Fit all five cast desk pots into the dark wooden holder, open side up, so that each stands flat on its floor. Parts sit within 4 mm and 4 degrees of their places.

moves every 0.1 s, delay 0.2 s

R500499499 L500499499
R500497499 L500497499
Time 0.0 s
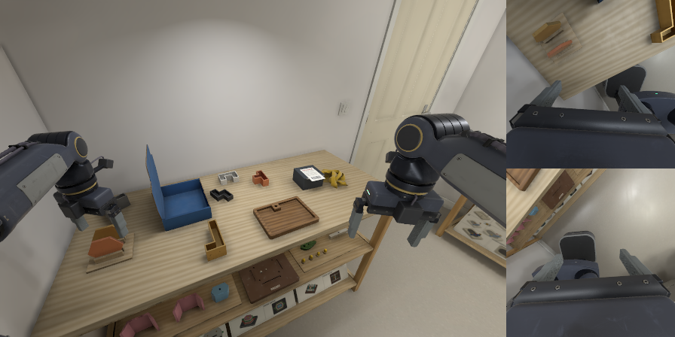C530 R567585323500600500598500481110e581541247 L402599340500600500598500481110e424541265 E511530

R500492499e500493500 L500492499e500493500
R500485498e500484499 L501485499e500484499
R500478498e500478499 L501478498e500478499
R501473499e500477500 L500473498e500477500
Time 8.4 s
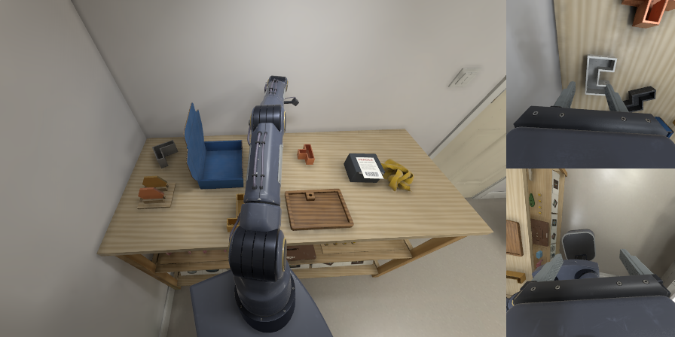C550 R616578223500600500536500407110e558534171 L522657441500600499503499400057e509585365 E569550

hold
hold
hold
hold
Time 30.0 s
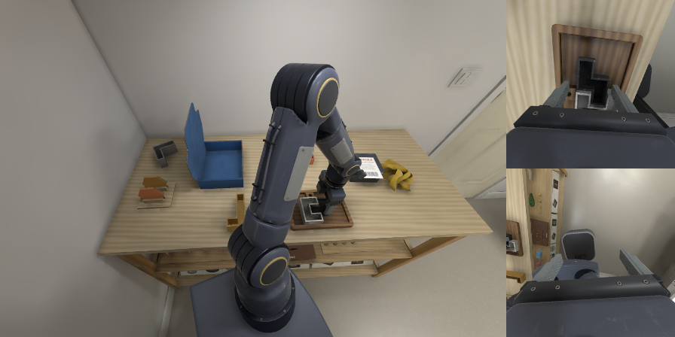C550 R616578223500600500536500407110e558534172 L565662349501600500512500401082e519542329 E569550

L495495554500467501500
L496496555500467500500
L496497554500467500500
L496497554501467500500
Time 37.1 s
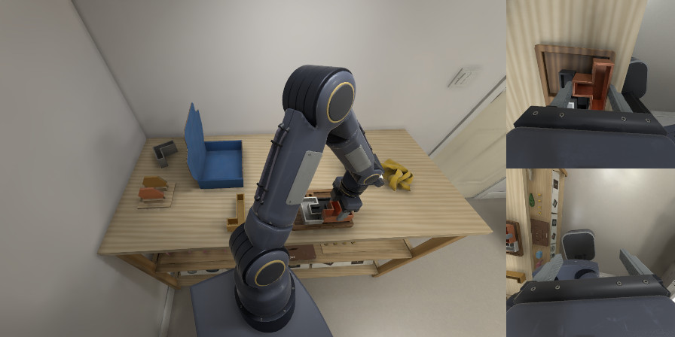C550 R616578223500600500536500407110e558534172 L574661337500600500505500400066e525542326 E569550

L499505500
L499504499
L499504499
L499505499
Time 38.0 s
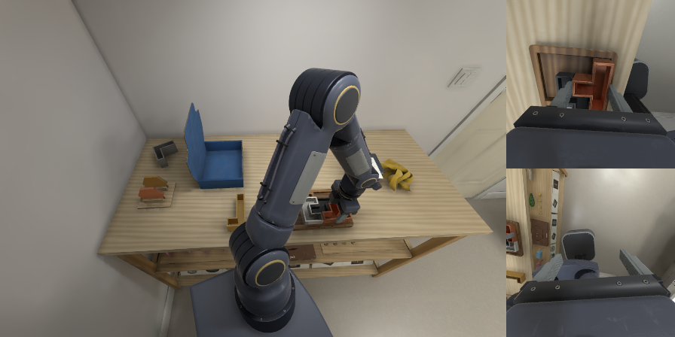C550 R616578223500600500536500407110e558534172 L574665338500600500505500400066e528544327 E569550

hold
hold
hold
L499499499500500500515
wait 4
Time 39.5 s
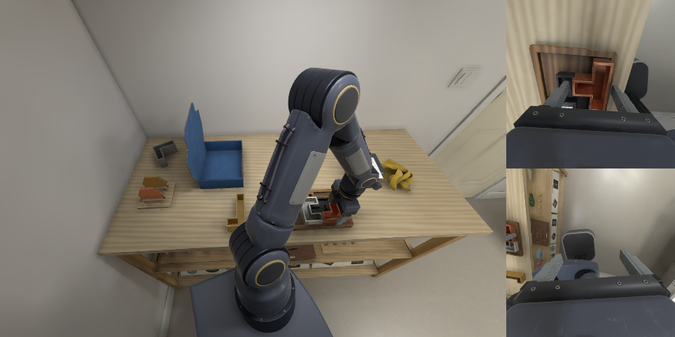C550 R616578223500600500536500407110e558534172 L574664338500600500505500400081e527543326 E569550

L483478462500467500500
L483487460500465500500
L485493465500469500500
L489495474500477500500
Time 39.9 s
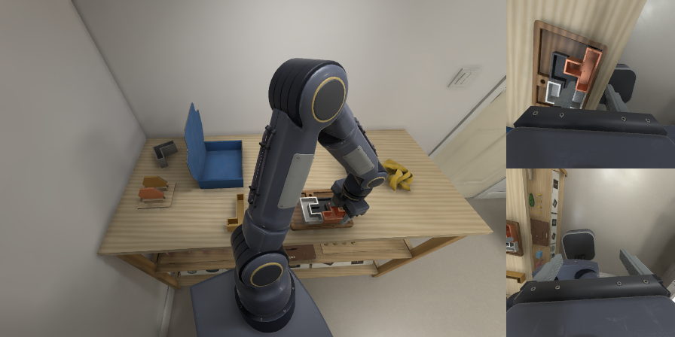C550 R616578223500600500536500407110e558534172 L570653328500600500534500406057e517537319 E569550

L493497486499487500500
L497499495499495500500
hold
hold
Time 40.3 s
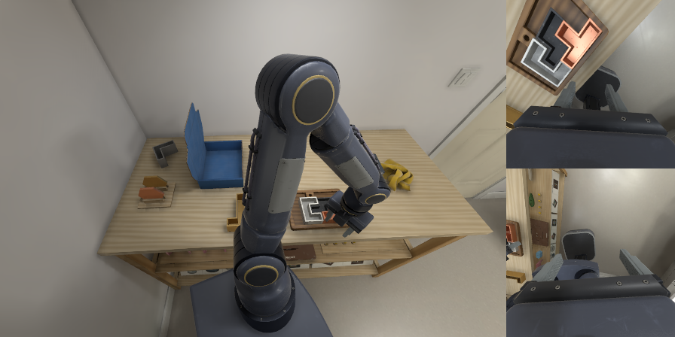C550 R616578223499600500536500407110e558534172 L565651317500600500564500423057e512534315 E569550

hold
hold
B496501502
B486505509
B471510519
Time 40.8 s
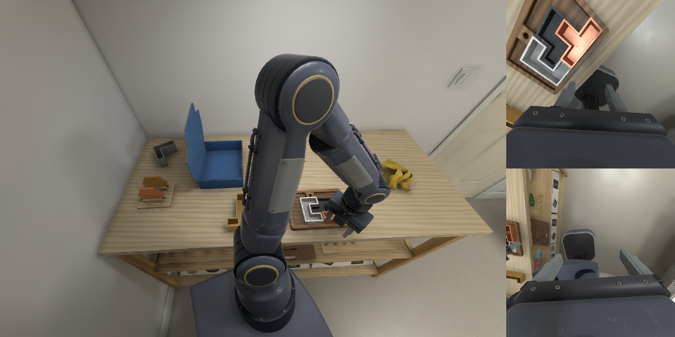C550 R616578223500600500536500407110e558534172 L565651317500600500565500424057e512534315 E569550

B458515528
B448518534
B445519536
B447518534
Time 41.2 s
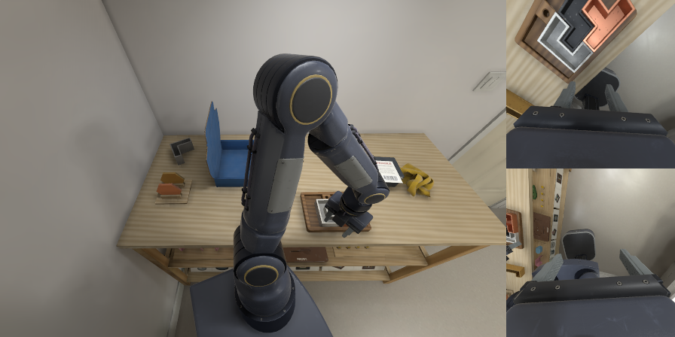C550 R615578223499600500536500407110e559534171 L564651317500600500565500424057e515534315 E569550

B453516530
L501500499 B465512523
B481507513
hold
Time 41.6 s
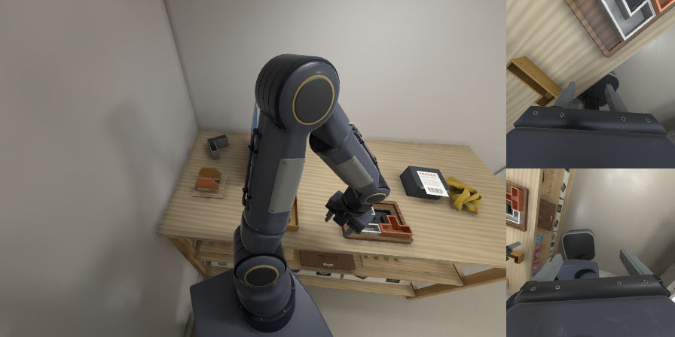C550 R616578223500600500536500407110e559534172 L565651317500600500565500424057e513534315 E569550

hold
hold
hold
hold
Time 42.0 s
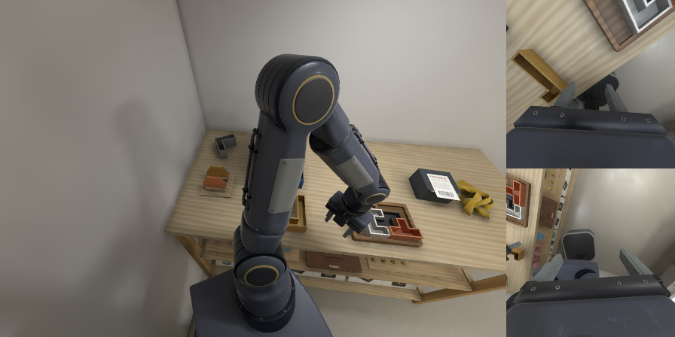C550 R616578223499600500536500407110e558534172 L565651317500600500565500424057e512535315 E569550

hold
hold
hold
L489500508500491500500
L479501517500481500500
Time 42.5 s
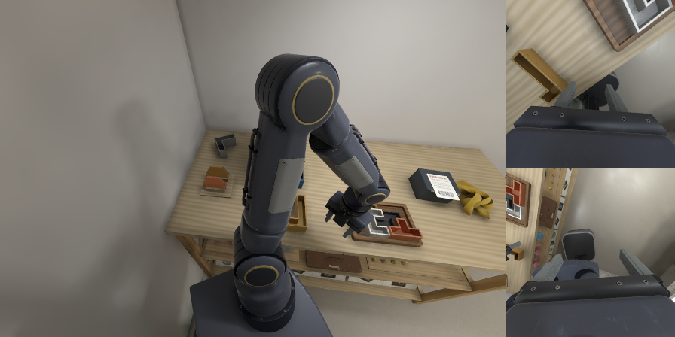C550 R616578223500600500536500407110e558534172 L565651317500600500565500424057e513534315 E569550

L470501525500473500500
L465502529500468500500
L463504531500467500500
L465506529500468500500
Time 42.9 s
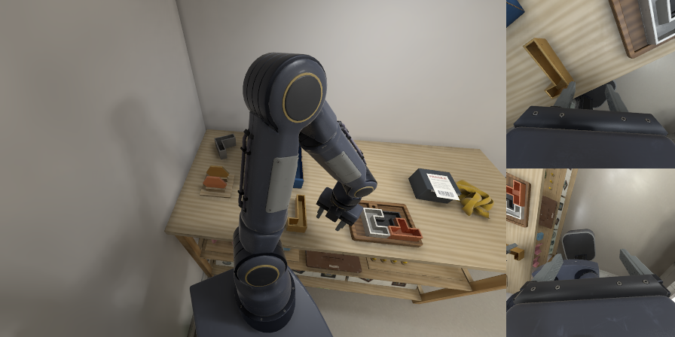C550 R616578223499600500536500407110e558534172 L558652323500600500580500440057e507534315 E569550

L473509522500475500500
L481511516501483500500
L490508508501492501500
hold
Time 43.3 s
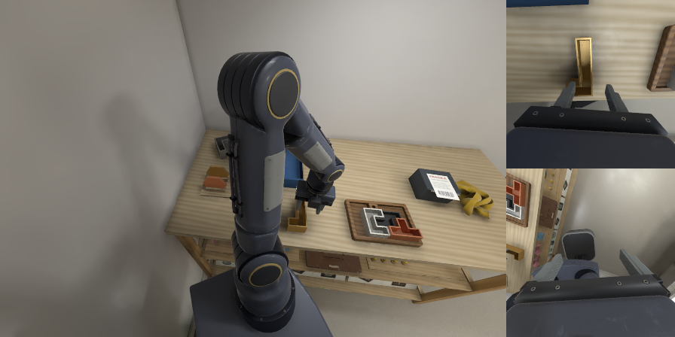C550 R616578223499600500536500407110e559534172 L545654334501600499598499480057e500534316 E569550

hold
hold
hold
L501511499500500500492
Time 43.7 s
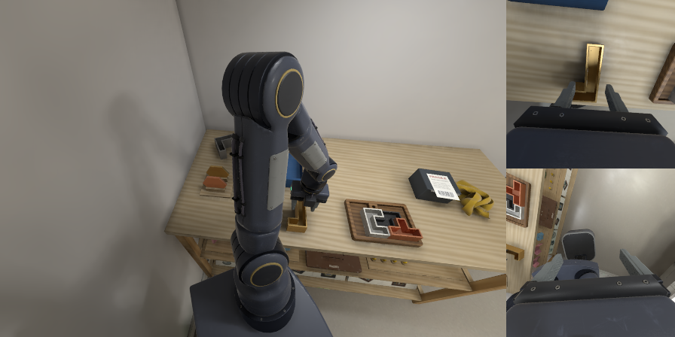C550 R616578223500600500536500407110e559534172 L542657337500600500599500488057e502534316 E569550

L502521500500499499500
L501525500
L500520500
L499512499500500500466
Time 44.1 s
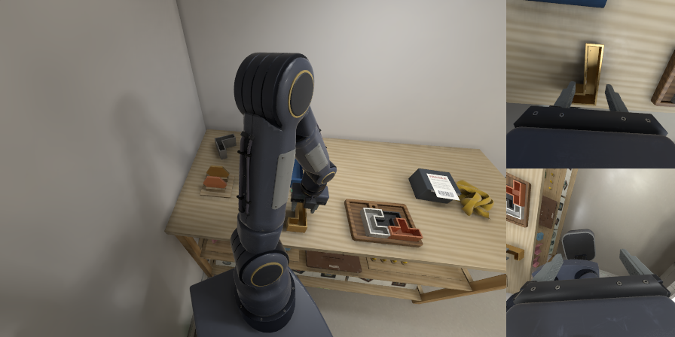C550 R616578223500600500536500407110e559534172 L543660337500600500599500488057e507535318 E569550

hold
hold
hold
L503485499500506500500
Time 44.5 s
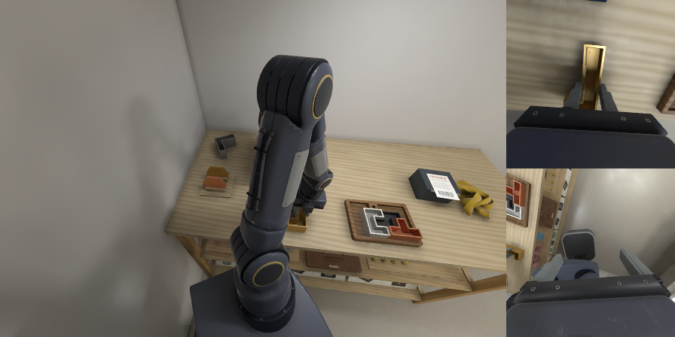C550 R616578223500600500536500407110e558534172 L543667337500600500599500488032e514537321 E569550

L507472499501513500500
L513471500501523499500
L518478499500532500500
L521485500500536500500
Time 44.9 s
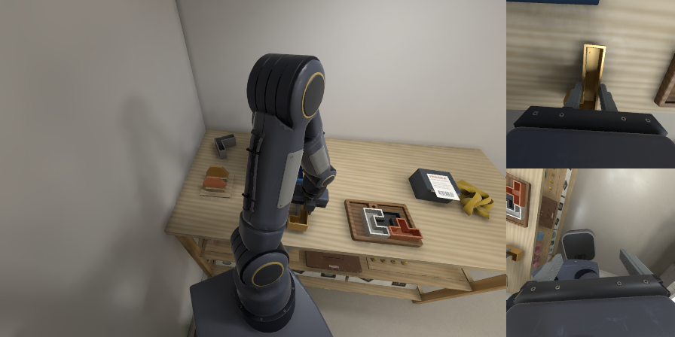C550 R616578223499600500536500407110e558534172 L544663337500600500599500483032e508535318 E569550

L522489500500536500500
L520492499500536500500
L521493499500537500500
L520495499500536500500
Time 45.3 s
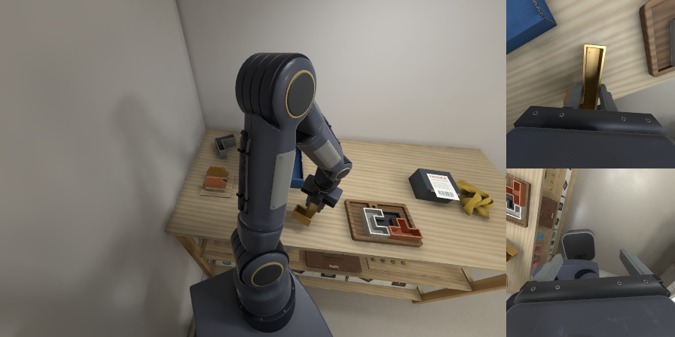C550 R616578223499600500536500407110e558534172 L553655337500600500578500437032e507535318 E569550

L522495500500536500500
L522496499500537500500
L521496499501536499500
L521497499501537499500
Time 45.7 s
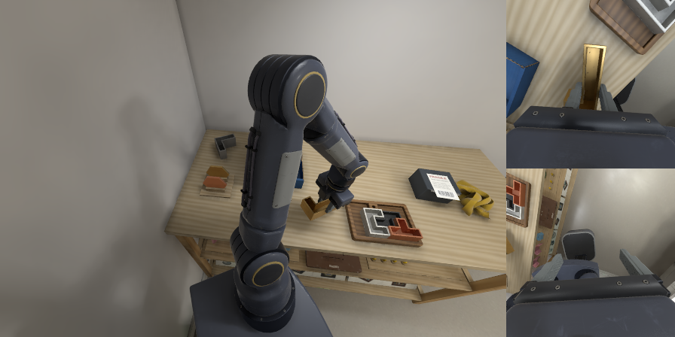C550 R616578223500600500536500407110e558534172 L562653337500600500535500406032e511536320 E569550

L521497500500537500500
L521497500500537500500
L521496500500537500500
L520496499501536500500
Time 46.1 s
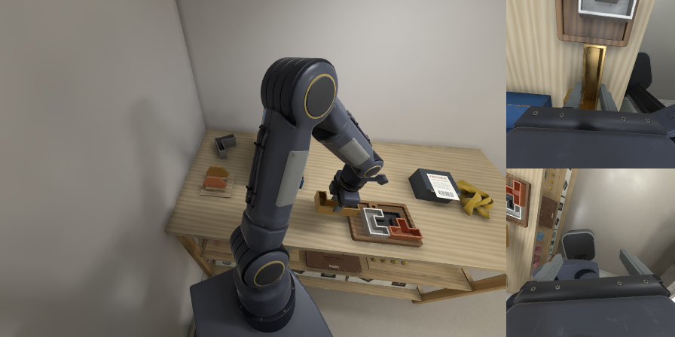C550 R616578223500600500536500407110e558534172 L571652337500600500483500401032e516538323 E569550

L521497499500536499500
L521498499500536499500
L521498500500537500500
L521498499501537500500
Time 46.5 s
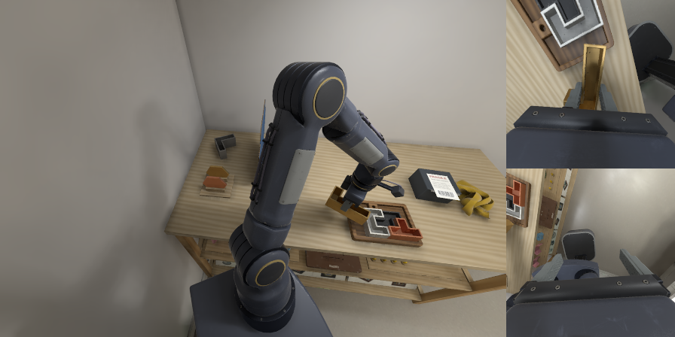C550 R616578223500600500536500407110e558534172 L580651336500600500436500423032e521541325 E569550

L521498500501537500500
L521500500500537500500
L520501499500535499500
L516504499500529499500
